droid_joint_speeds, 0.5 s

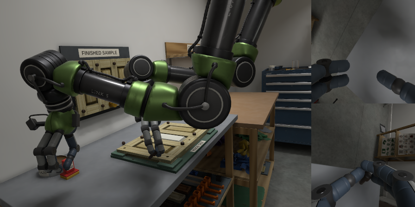R joints -54 21 82 13 -111 -62, 289 275 105, -50 57 -65, -20 66 72, 1, tips 0 -6 145, 12 5 146, -12 19 146. L joints 28 9 103 19 -111 98, 452 439 92, -18 33 -93, 44 -81 -38, 36, tips 0 27 129, 12 -26 130, -12 -26 131. Torso joints 716. Base. Camera 3 678 320, 56 -81 -19, -83 -55 -9

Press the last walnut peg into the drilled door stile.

[0.43, -0.23, 0.16, 0.44, 0.05, 0.71, 1.00, 0.000, 0.000, 0.000, 0.000, 0.000, 0.000, 0.000, 0.000, 0.000, 0.00, 0.00, 0.00, 0.00, 0.00, 0.00, 0.71, 0.000, 0.000, 0.000, 0.000, 0.000, 0.000, 0.000, 0.000, 0.000, 0.000, 0.000, 0.000, 0.000]
